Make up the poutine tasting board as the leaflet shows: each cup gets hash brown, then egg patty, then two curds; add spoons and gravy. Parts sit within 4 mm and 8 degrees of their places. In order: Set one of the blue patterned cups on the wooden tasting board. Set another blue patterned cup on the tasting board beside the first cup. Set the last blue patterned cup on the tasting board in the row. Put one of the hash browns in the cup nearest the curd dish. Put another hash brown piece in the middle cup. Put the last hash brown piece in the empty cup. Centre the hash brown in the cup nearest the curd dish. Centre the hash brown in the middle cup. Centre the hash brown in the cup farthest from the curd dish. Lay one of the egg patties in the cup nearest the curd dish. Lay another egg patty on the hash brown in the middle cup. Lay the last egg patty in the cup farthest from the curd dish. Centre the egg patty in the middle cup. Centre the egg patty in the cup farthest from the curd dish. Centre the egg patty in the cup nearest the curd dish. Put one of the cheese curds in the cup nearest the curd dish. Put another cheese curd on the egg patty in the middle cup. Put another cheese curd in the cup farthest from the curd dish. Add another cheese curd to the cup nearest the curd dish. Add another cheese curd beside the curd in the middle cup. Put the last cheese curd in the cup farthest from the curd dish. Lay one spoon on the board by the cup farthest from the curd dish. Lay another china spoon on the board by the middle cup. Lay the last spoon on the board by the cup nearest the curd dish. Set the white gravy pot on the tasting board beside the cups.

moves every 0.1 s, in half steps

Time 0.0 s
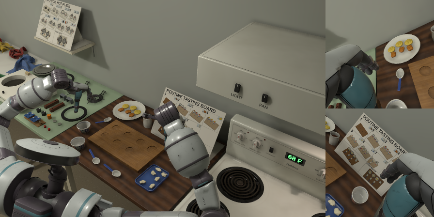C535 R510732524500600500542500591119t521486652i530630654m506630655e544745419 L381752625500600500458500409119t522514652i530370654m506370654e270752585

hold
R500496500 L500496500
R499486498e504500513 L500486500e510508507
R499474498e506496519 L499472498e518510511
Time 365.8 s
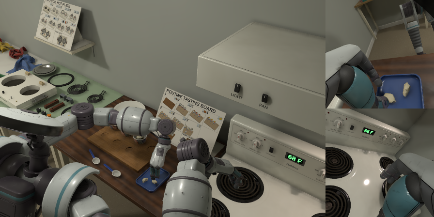C535 R549727448500600500597500524119t521486652i530630654m506630655e496711337 L486791524491600503526500597012t522465653i523419655m509446593e396736572

L494508495502576501500e562482455
L494508495502568501500e551484460
L495508497502552501500
L498504499502534501500
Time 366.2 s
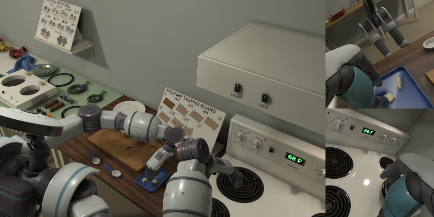C535 R549726448500600500597500524119t521486652i530630654m506630655e496711336 L485792523493600507568499573012t522465653i523419655m509446593e406734565

L498504499502516501500
L499502498501506502500
L500500500
hold
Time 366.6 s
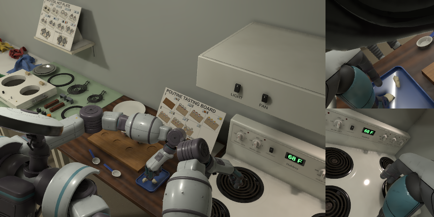C535 R549727448500600500597500524119t521486652i530630654m506630655e496711336 L485793523493599508574500568012t522465653i523419655m509446593e408734563

L500502500t499499500i500501500
L500516500m500500499
L502530499502500499500m499500500
L504534499t500499500i500501500m500500499
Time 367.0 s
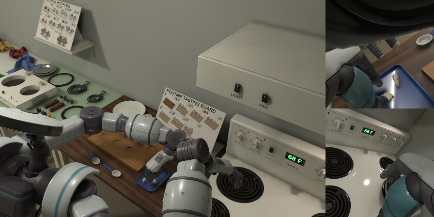C535 R549727448500600500597500524119t521486652i530630654m506630655e496711336 L485796523493599509574499568011t521464653i523419655m508446593e408736563

L504530499i500501500m500500498e505510494
L502524499500498500500m501500500e501506498
L500520500m500500501
L499512498500500500500
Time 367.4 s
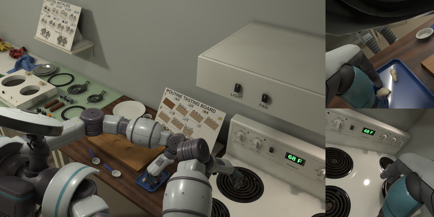C535 R549727448500600500597500524119t521486652i530630654m506630655e496711336 L486801523493599509573499568010t521464653i523420655m509446592e408738562

L500504500
L500502500
hold
Lt500499500i500501500
L500502500500498500500t500495500i500504500
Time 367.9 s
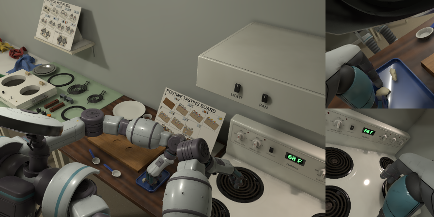C535 R549727448500600500597500524119t521486652i530630654m506630655e496711336 L486802523493599509573499568010t521463653i523421655m508446593e408738562

hold
Lt500499500i500501500
Lt500497499i500504499m500500498
Lm500500496
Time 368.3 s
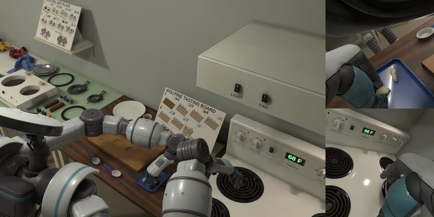C535 R549726448500600500597500524119t521486652i530630654m506630655e496711336 L486802523492599509573500569005t521460653i524423655m509445592e408738562

hold
Lm500500496
Lm500500496
hold
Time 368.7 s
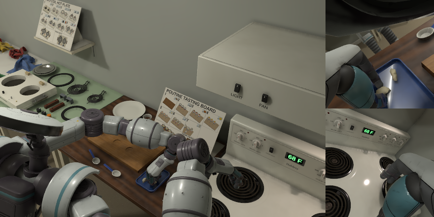C535 R549726448500600500597500524119t521486652i530630654m506630655e496711336 L486802523492599509573499569004t521459653i524424655m509445587e408738562

hold
L502500501
hold
L500498500
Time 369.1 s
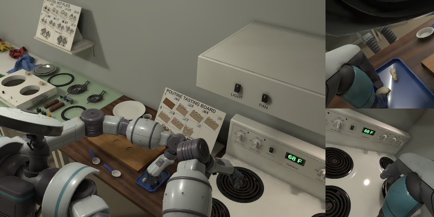C535 R549727448500600500597500524119t521486652i530630654m506630655e496711336 L486802523492599509573499569003t521459653i524424655m509445586e409738562

L500496500
L500494500
L500492500
L500490500i500501500
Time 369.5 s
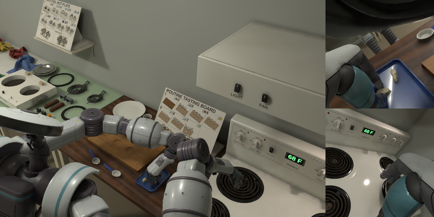C535 R549726448500600500597500524119t521486652i530630654m506630655e496711336 L486800523493599509573499569002t521458652i524426654m509445586e408738562

L500492500
Lt500499500
L500498500t500502501i500499501m500500507
Lt500501500i500499500
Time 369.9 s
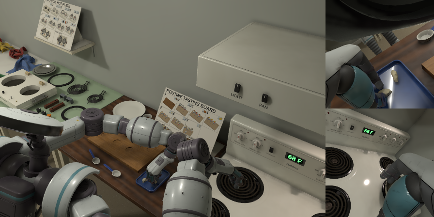C535 R549727448500600500597500524119t521486652i530630654m506630655e496711336 L486799523493599509573499569002t521458653i524425655m509446589e408737562

Lt500502501
Lt500500501
L500500500500498500500t500503500i499496500
L502500501500494500500t500505500i499495501
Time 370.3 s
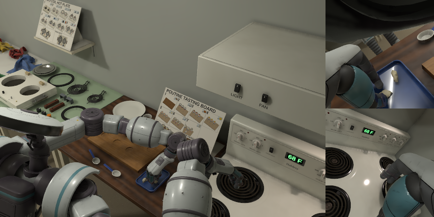C535 R549727448500600500597500524119t521486652i530630654m506630655e496711336 L486799523493599509572499570005t521460653i524424654m509445593e408737562

L505500503498490501500
L505500503498488501500t500503500
L504502501498488501500i500499500
L502506501
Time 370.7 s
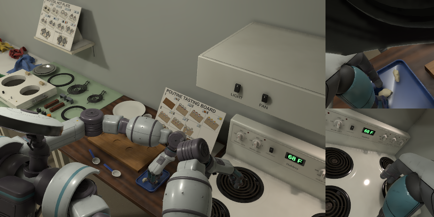C535 R549727448500600500597500524119t521486652i530630654m506630655e496711336 L487799523491599507566501575010t521464653i523421655m509445593e408738563

L501510502
L500512500
L500510500
L500506500
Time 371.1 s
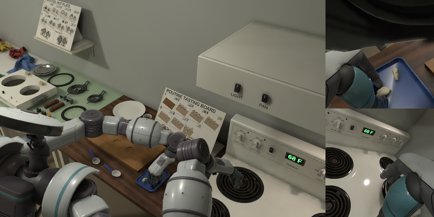C535 R549727448500600500597500524119t521486652i530630654m506630655e496711336 L487802523491599507566501575010t521464653i523420655m509445593e408740562

L500504500
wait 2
L500504500500498500500t500498500i500503500
L500504500502494499500t500495500i500505500
hold
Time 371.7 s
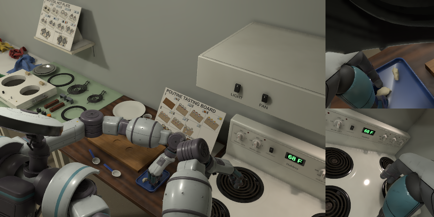C535 R549726448500600500597500524119t521486652i530630654m506630655e496711336 L487802523491599507565501576009t521463653i523421655m509445593e407740563

L501504502t500499500i500503499
Lt500497499i501506498m500500498
Li501505499m500501496
hold
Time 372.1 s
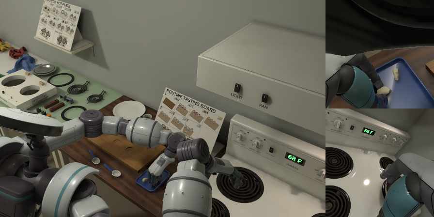C535 R549727448500600500597500524119t521486652i530630654m506630655e496711336 L487802523491599507564500577004t521460653i524425654m509445592e407740563

Lm500500496
Lm500500497
L501502502i500502499m500499497
hold
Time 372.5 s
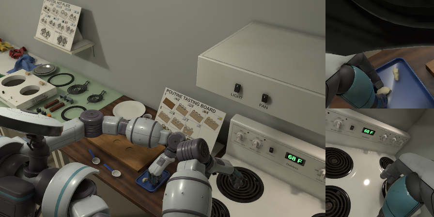C535 R549726448500600500597500524119t521486652i530630654m506630655e496711336 L487802523491599507564500577003t521459653i524426655m509446587e407740563

L500500500
L500498500
L500496500
L500494500
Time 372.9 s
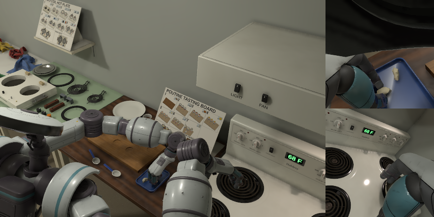C535 R549727448500600500597500524119t521486652i530630654m506630655e496711336 L487801523491599507564500577003t521459653i524426654m509445586e407740563

L500492500
L500492500t501498500
L500492500e501490502
Le501490502
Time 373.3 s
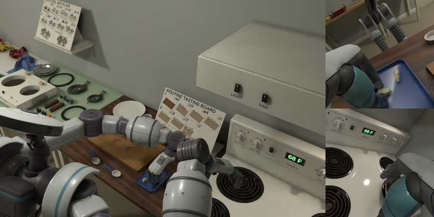C535 R549727448500600500597500524119t521486652i530630654m506630655e496711336 L487800523491599507564500577002t522458653i524427654m509445586e407739563

hold
L500500500
hold
L500496500
L497476505
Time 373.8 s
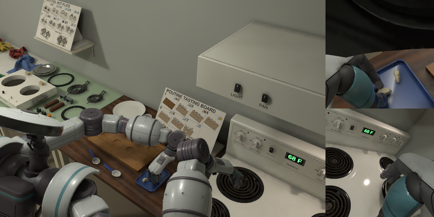C535 R549726448500600500597500524119t521486652i530630654m506630655e496711337 L487799523491599507564500577002t522458653i524427654m509445586e407738563

L494454514
L479444544
L463450573e456448542
L448464601498498501500e440438553
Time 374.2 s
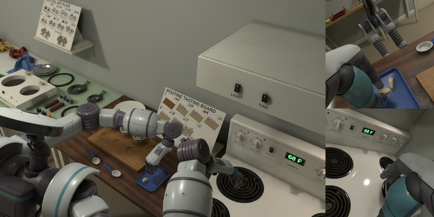C535 R549727448500600500597500524119t521486652i530630654m506630655e496711336 L483789532492599508564499577002t522458653i524427654m509445586e402731569

L442476615e432456551
L441484619500498500500e430476547
L443484619e435458540
L443486619e443444533
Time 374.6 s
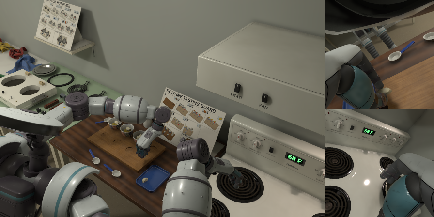C535 R549727448500600500597500524119t521486652i530630654m506630655e496711336 L470784556492599507563500578002t522458653i524427654m509445586e387722579

L441482619501498502500e443436527
L440484617e447458524
L441482619e448476521
L441486619e455480517
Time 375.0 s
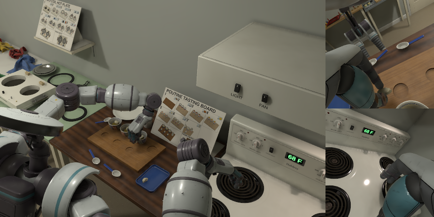C535 R549727448500600500597500524119t521486652i530630654m506630655e496711336 L457781582492599506562500578002t522458653i524427654m509445586e375713585

L441484619502498499500e462464513
L446486609e467472509
L451486596e476490509
L462492571502500501500e485498506
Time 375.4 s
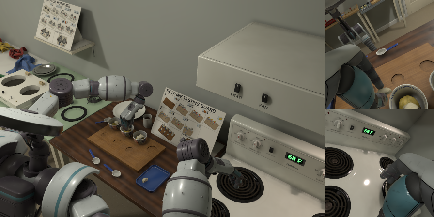C535 R549727448500600500597500524119t521486652i530630654m506630655e496711336 L445778605493600506561500579002t522458653i524427654m509445586e368709587

L477494548t500498499e497496503
L492498521
L500498506
hold
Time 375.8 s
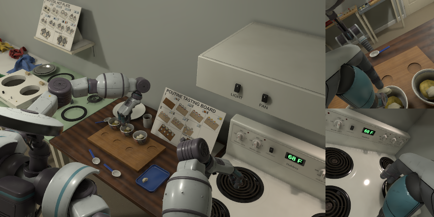C535 R549727448500600500597500524119t521486652i530630654m506630655e496711336 L442777612492599507561500579001t522458652i524426654m509445586e367708588

hold
L500516500494502508500e530496489
L502530499486506515500e561482472
L504536501484508515500e585474463
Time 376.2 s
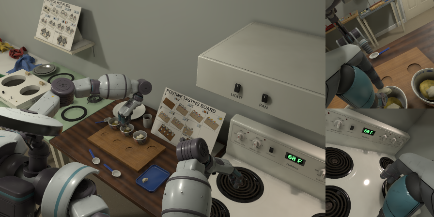C535 R549726448500600500597500524119t521486652i530630654m506630655e496711336 L442780611487599502562507578001t522458652i524426654m509445586e373707585

L505532503486506515500e583476455
L503524503492504509500e561488468
L500518500497502503500e529500485
L496508501
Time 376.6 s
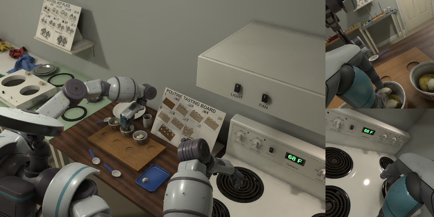C535 R550727448500600500597500524119t521486652i530630654m506630655e496711336 L443785612480598495564517575001t522458652i524426654m509445586e385704578

L498504501
hold
hold
hold
